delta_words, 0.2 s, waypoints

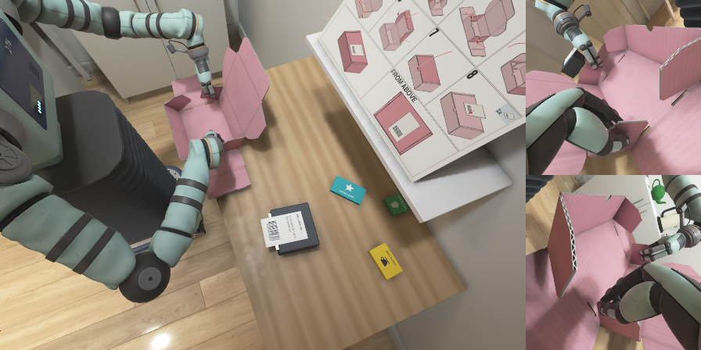R -127 717 392, 33 93 13, -37 0 93, 0, tips 13 34 104, 19 44 105, 3 45 105. L -185 706 611, 4 100 1, -37 0 93, 14, tips 13 -26 104, 18 -52 105, 3 -53 106. Base. Camera 1506, 1 92 39, 100 -1 0

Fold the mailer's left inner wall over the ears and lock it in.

R down 1t505527486i497483491m501491496 L right 2 up 2 away 1 tipnear 1 tipleft 3 close 10t500495500i499505500m501506499 B500500500
